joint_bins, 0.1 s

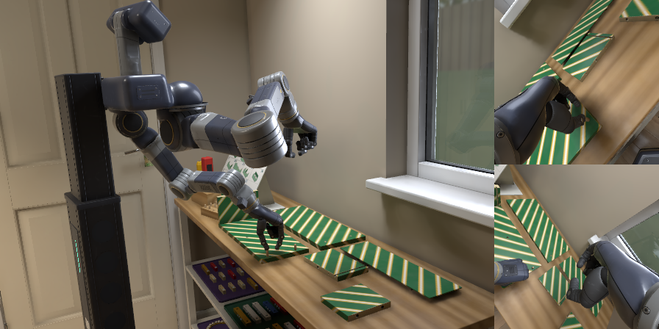R joints 83 91 -67 123 88 -76 27, 402 -259 1094, 0 0 -100, 97 26 0, 11, tips 18 28 106, 18 66 108, 7 43 74, -10 40 66, -22 39 60. L joints -9 36 -74 87 4 -75 56, 361 -167 810, 0 -1 -100, -86 50 0, 7, tips 14 -31 124, 15 -63 125, 7 -44 74, -10 -41 66, -21 -39 60. Torso joints 590. Base. Camera -383 -1216 1330, 53 83 -20, 83 -55 -6

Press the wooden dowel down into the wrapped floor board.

128 128 128 128 128 128 128 31 128 128 128 128 128 128 128 128 128 128 128 128 128 128 128 128 128 128 127 128 129 128 18 128 128 128 128 128 128 128 128 128 128 128 128 128 128 128 128 128 128 128
